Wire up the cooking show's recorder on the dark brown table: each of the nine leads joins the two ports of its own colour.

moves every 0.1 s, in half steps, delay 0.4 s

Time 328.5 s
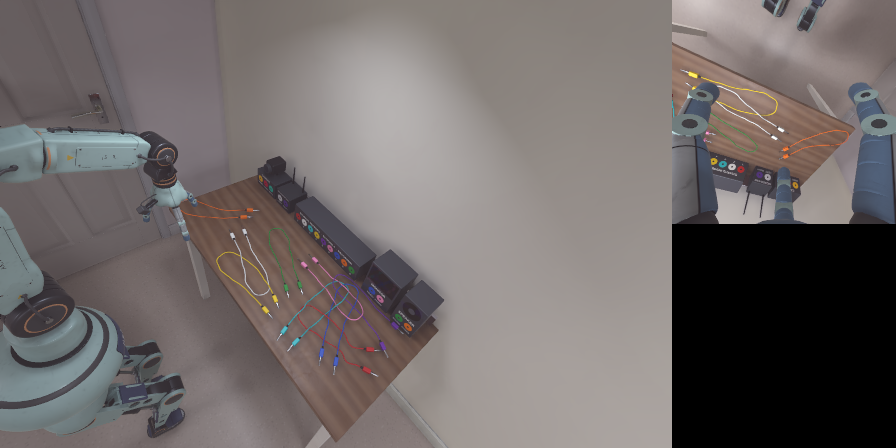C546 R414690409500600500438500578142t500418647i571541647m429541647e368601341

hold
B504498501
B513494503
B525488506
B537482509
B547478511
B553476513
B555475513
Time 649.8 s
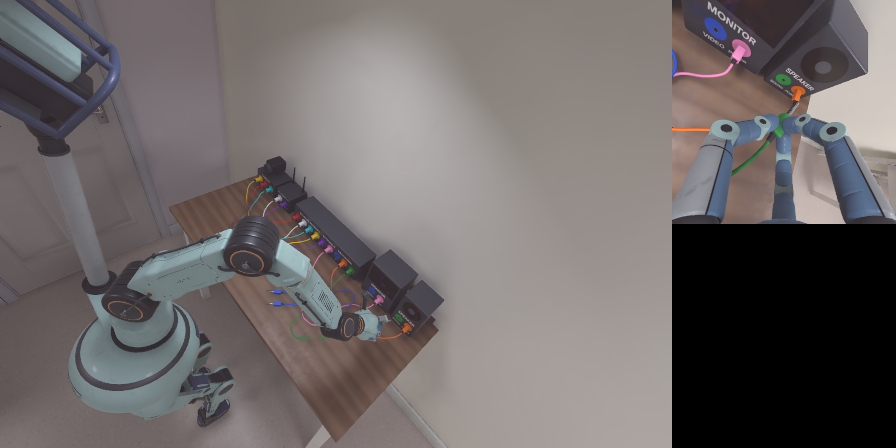C546 R587738363569561539563475426008t500485645i506502643m488507645e485635349

R531546522498474480500
R520530518498478482500
R511520512498484484500t499513493i501501501m513485489
R505508505498492490500t499511494i502501501m512486490
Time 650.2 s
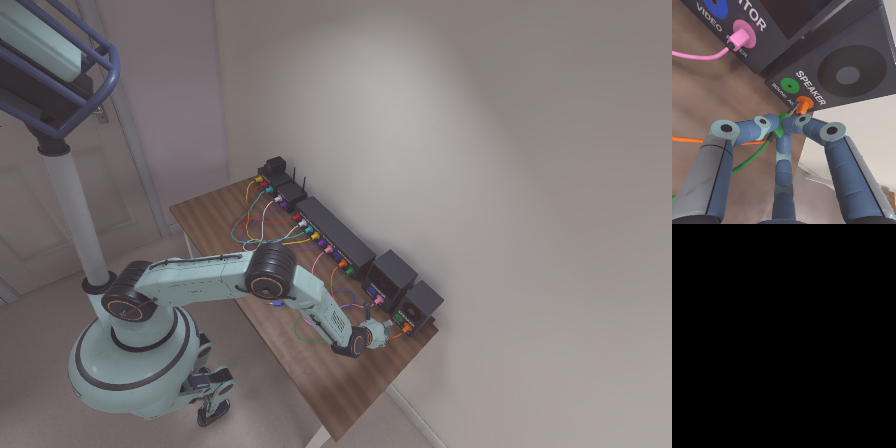C546 R597751366567554550572466440008t500485645i506502643m488507645e496651345

Rt500510496i494497496m513493493
hold
R500500500
hold
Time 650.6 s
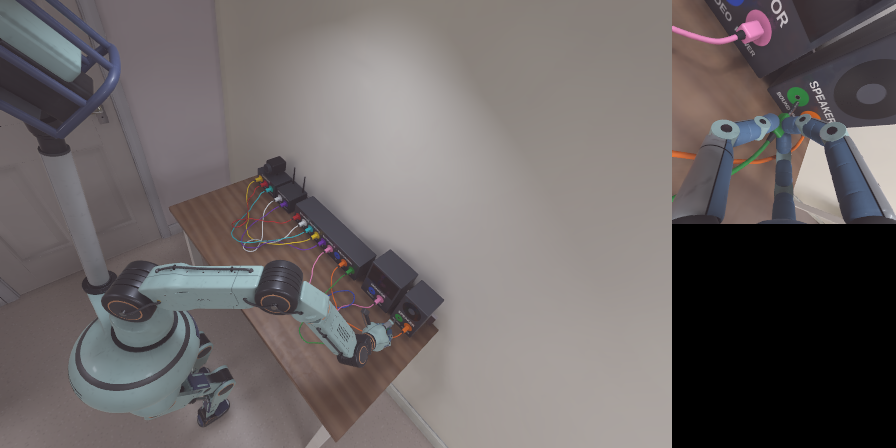C546 R601757369565547559576456451008t500485645i506503643m488507646e501665343

hold
R500500502497500505500
R503498505492502510500
R506496507489504513500
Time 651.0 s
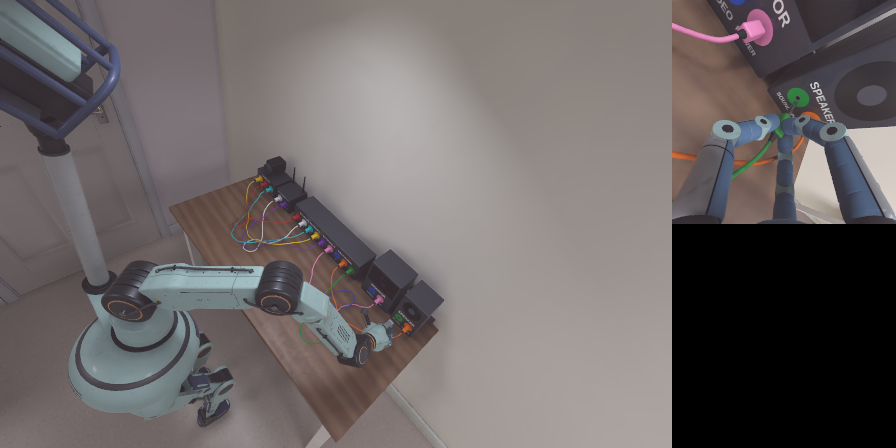C546 R601757370565547559576456452007t500486646i505502642m488508646e501665343

R508498506489506513500
R508498506490504510500
R508498506490504510500
R508498506
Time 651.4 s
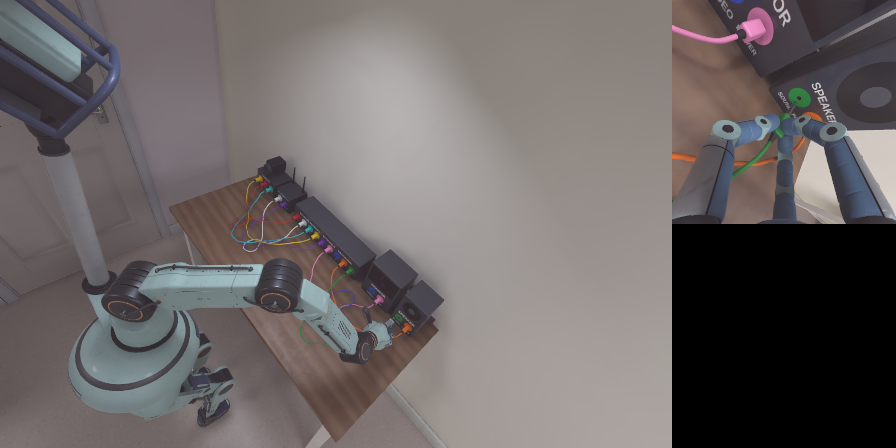C546 R601757370564551558577457453007t500486646i505502642m488509646e501664344

R508500506497502503500
R510502508
R513500511500500500500
R515500513
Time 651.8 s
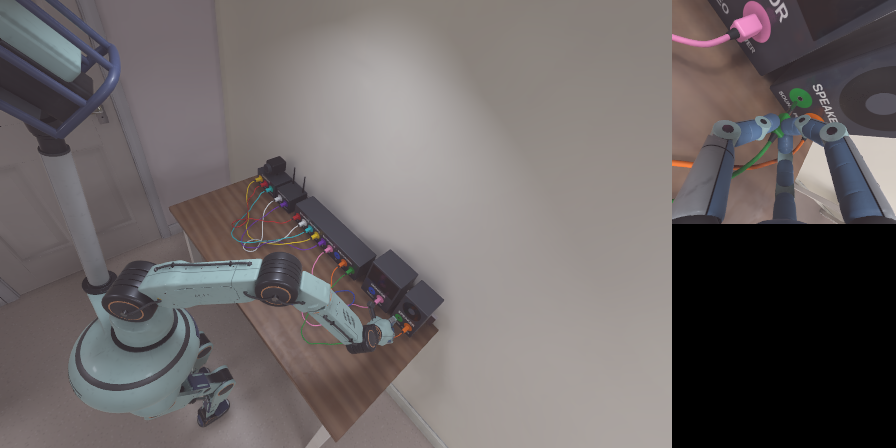C546 R603757371561561550579460453007t500486646i505502642m488509646e500662347

R518500518t500512494i494497497m516490490
R524500525t500513493i493497496m518489489
R529502530t500515493i491496495m520489488
R535504535t500515493
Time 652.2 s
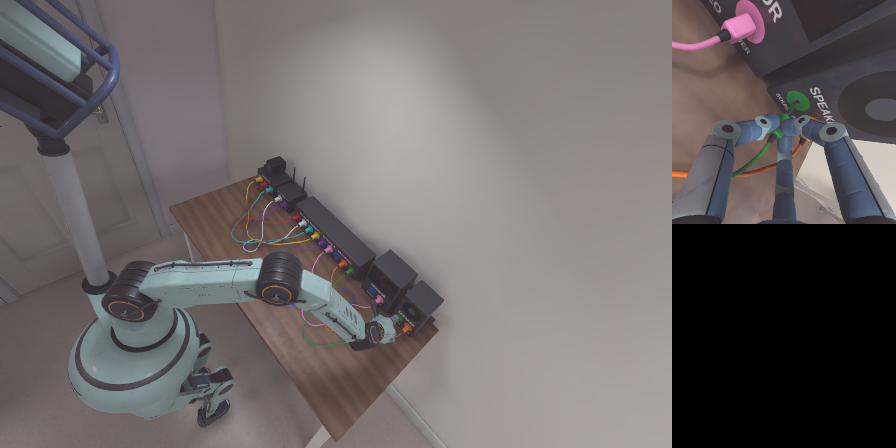C546 R605757372561562549579460453006t500486646i504502641m488508646e500663348

R526506525m519488488
R521504522m520489488
R518506516
hold
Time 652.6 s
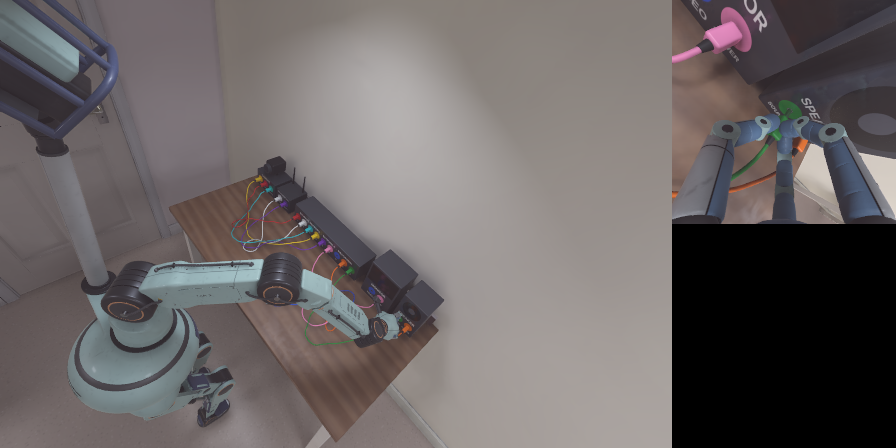C546 R609756376561562549579460453005t500486646i502501639m487507646e501665350

R510506510
hold
hold
R506506509
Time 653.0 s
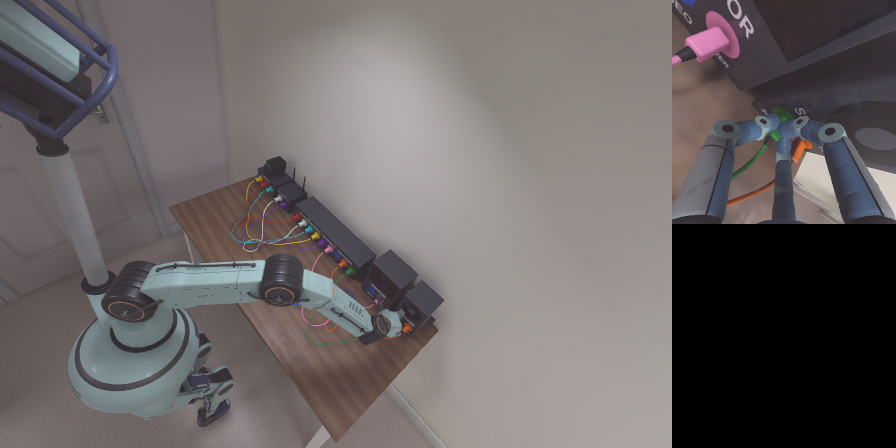C546 R611756378561562549579460453005t500486646i502501640m487507646e502668351

R503506505
R500506502
R498506498
R498506498
Ri491494494m519487488
hold
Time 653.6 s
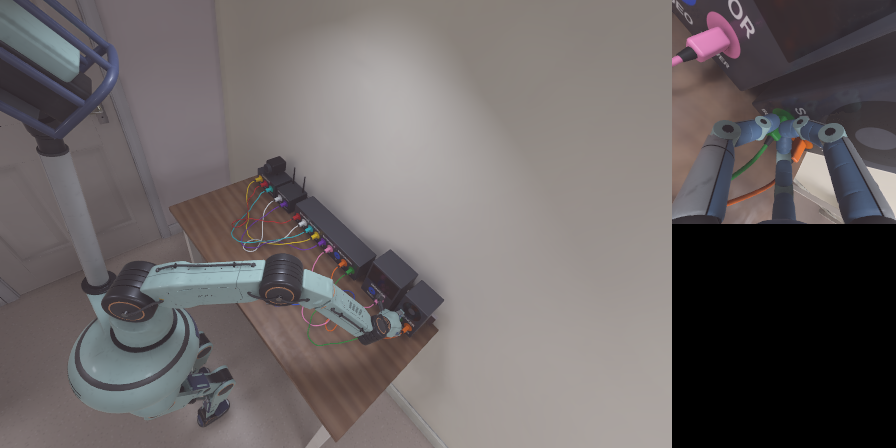C546 R610756378561562549579460453005t500486646i502501640m487507646e502668351

hold
R500500500
hold
hold
hold
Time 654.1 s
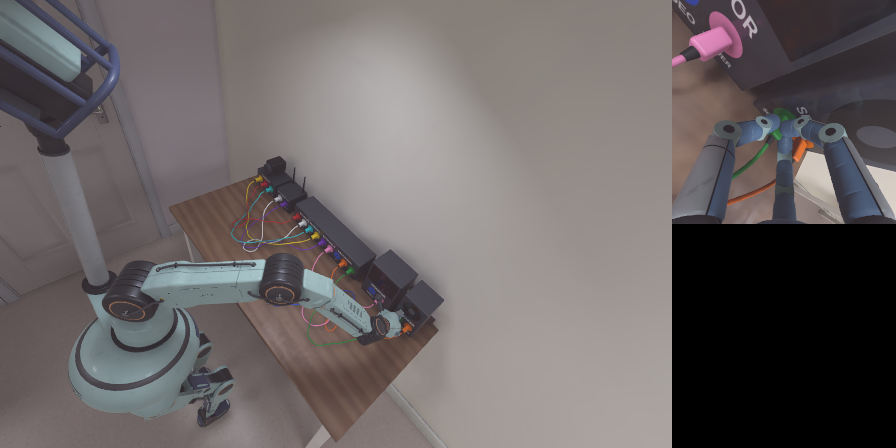C546 R610756378561562550579460453005t500486646i503502641m488508646e502667351

Rt500509496i494497496m512492493
R500502498t500501499i499499499m502499499
R497504497t500498500i502501500m499501500
Rt500496500i503502500m497502500
R500502498t500493500i509505502m493503500
Rt500492500i513508504m492503500
Rt500495500i513507504m495501500
Ri509505503
R498494498i507504503
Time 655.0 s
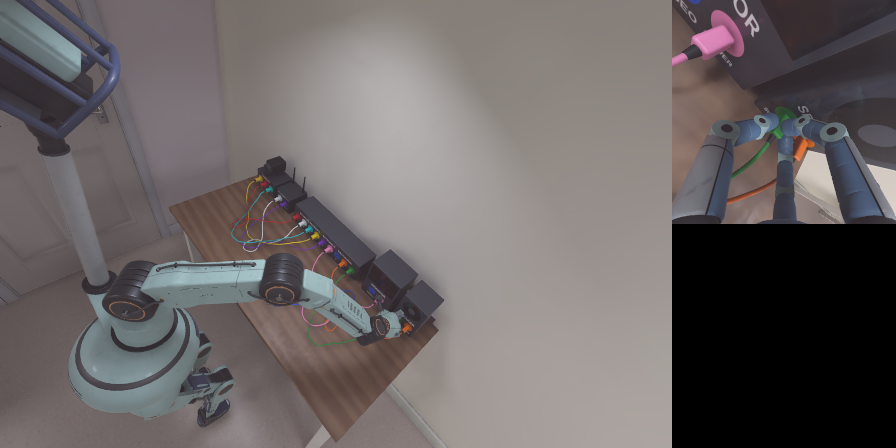C546 R610756378561562550579460453009t500484646i505503641m487510646e502667351

R493482495500498500500i507504503
R488468490500492500500i507504503
R478456484500484500500
R468452485500478500500i500500501
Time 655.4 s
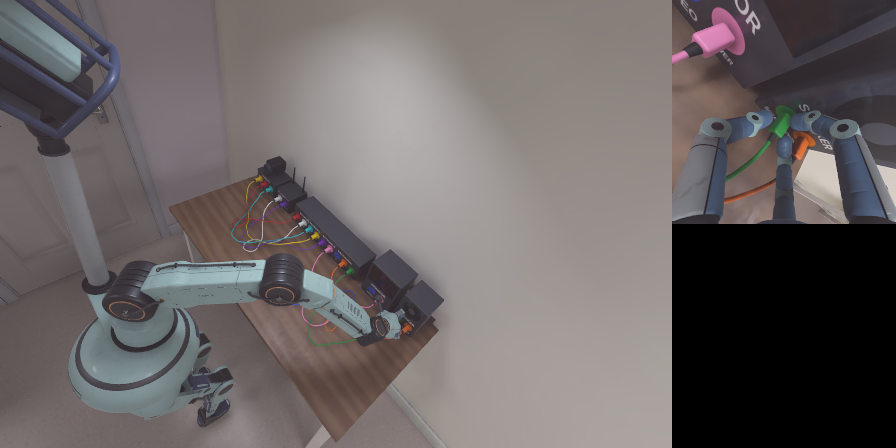C546 R610757377561562550579460453026t500477646i514508644m481512646e502667350

R459454491500470502500i498499499
R454462498500464502500i498499499
R450468505500460502500
R445474510500460502500
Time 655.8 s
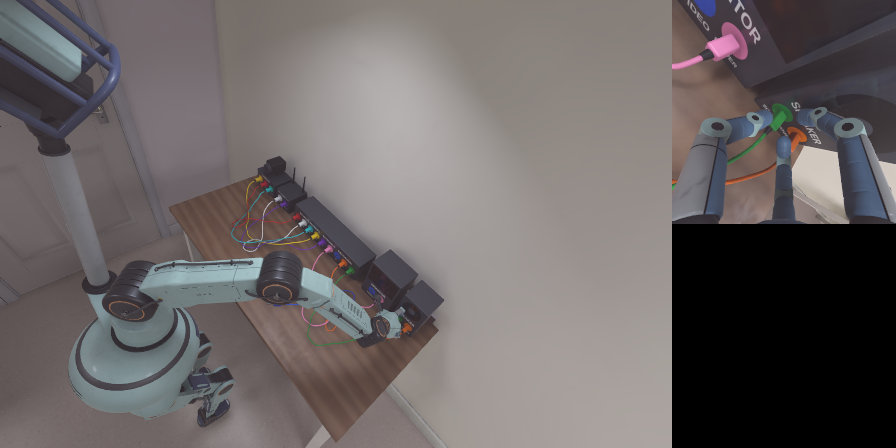C546 R607752376559562552581460457031t500477646i521512647m480511646e500662348

R443478513500460502500
R442482515500460502500
R442484517500460500500
R442486517500460500500
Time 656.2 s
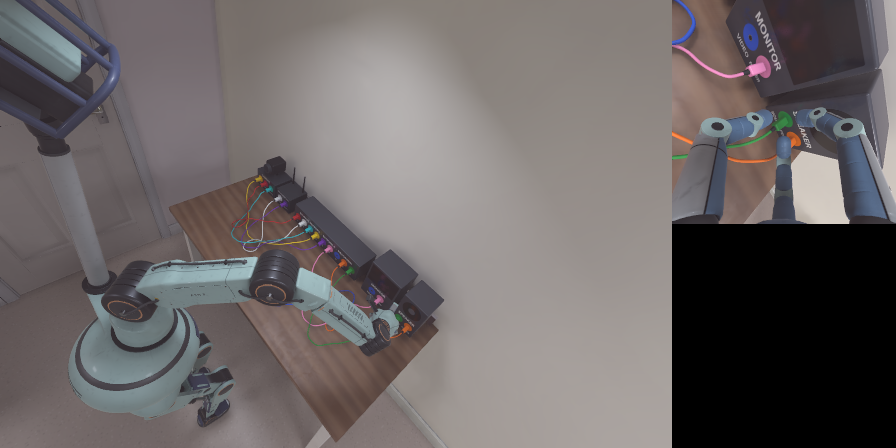C546 R598742375545562564588460476030t500477646i520512647m480511646e498656344

R443488519500462502500
R441488519500460502500
R443492519500460502500
R443494521500460502500
